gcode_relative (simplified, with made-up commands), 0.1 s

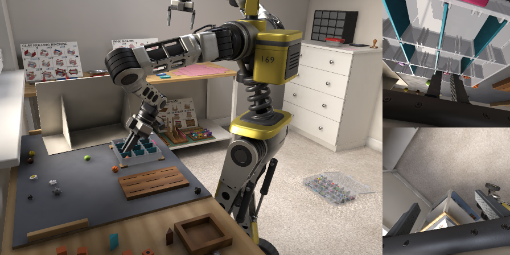R 586 -317 422, 15 0 -99, -88 -45 -13, 110. L 327 365 44, 29 50 -82, -87 50 0, 17. Base. Camera -460 1099 551, 52 -77 -37, -82 -57 1

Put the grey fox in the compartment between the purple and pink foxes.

T2 G91 G1 X-0.5 Y-0.3 Z4.1 A0.0 B0.0 C0.0 S28.5
